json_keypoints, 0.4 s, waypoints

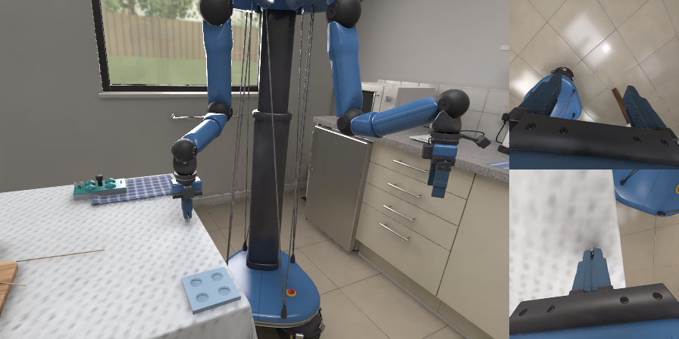R 340 -260 34, 0 0 -100, -47 88 1, 3. L 421 468 225, 7 4 -100, 94 -35 6, 94. Base. Camera 1206 16 526, -94 -6 -34, -8 100 5
{"right": {"points": [340.2, -260.1, 153.9, 345.0, -269.7, 33.8, 334.2, -249.4, 33.9]}, "left": {"points": [411.6, 463.6, 345.0, 474.0, 448.2, 228.8, 367.2, 487.6, 222.2]}, "base": [0.0, 0.0, 0.000]}

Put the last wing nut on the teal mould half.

{"right": {"points": [339.6, -259.8, 216.2, 343.7, -268.1, 96.2, 334.4, -250.4, 96.3]}, "left": {"points": [411.5, 463.6, 345.1, 473.8, 448.2, 228.9, 367.1, 487.6, 222.2]}, "base": [0.0, 0.1, 0.000]}
